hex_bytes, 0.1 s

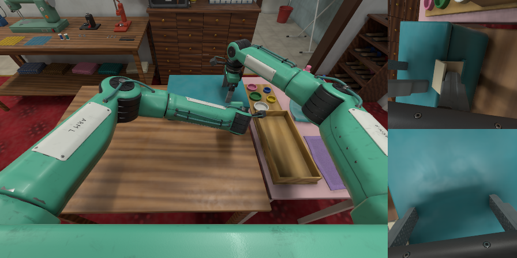R 156 522 644, -10 99 0, -2 0 100, 107. L 183 547 537, 15 58 80, 0 81 -58, 0. Base. Head 0 52. Camera 636, 0 78 62, 100 0 0

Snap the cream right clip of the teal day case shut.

800800800800800800000800800800800800800FF6800800800800800
